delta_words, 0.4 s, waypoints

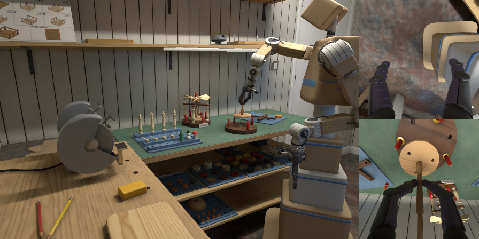R 430 294 1628, -19 93 32, -86 0 -51, 6, tips 0 -10 146, 0 12 146. L 537 559 1040, 0 100 0, 39 0 92, 126, tips 0 75 146, 0 -74 147. Base. Camera 1263, 0 24 97, 100 1 0

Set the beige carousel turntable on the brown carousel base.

R left 12 down 14 near 21 tipaway 0 close 6t500517492i500475487 L right 0 tipaway 0 B500500500
